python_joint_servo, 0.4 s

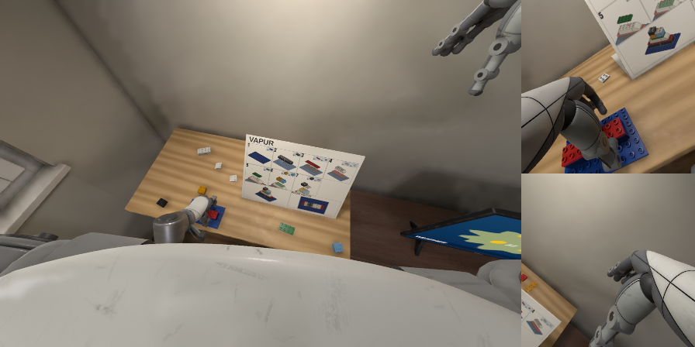R joints 50 80 -6 141 85 -104 66, 510 -320 575, -1 -1 -100, 100 0 -1, 104, tips 9 -10 133, 25 112 135, 7 113 135, -11 113 131. L joints -9 58 -63 126 -26 -51 82, 334 228 43, 2 -10 -100, -99 15 -3, 27, tips 15 -20 122, 16 -81 123, 7 -47 80, -11 -44 71. Torso joints 802. Base. Head 6 60. Camera 149 6 764, 48 5 -88, 10 -100 0
right.servo_j([0.872, 1.394, -0.100, 2.467, 1.487, -1.818, 1.143])
right.gripper.move(0.104)
right.move_thumb(0.009, -0.010, 0.133)
right.move_index(0.025, 0.112, 0.135)
right.move_middle(0.007, 0.113, 0.135)
right.move_ring(-0.011, 0.113, 0.131)
left.servo_j([-0.155, 1.014, -1.103, 2.206, -0.460, -0.882, 1.439])
left.gripper.move(0.027)
left.move_thumb(0.015, -0.020, 0.122)
left.move_index(0.016, -0.081, 0.123)
left.move_middle(0.007, -0.047, 0.080)
left.move_ring(-0.011, -0.044, 0.071)
torso.move(0.802)
base.move(0.000, 0.000, 0.000)
head.move(0.098, 1.050)

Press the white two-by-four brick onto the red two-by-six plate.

right.servo_j([0.871, 1.394, -0.100, 2.468, 1.485, -1.818, 1.143])
left.servo_j([-0.028, 1.057, -1.063, 2.243, -0.275, -0.969, 1.427])
left.move_index(0.016, -0.082, 0.124)
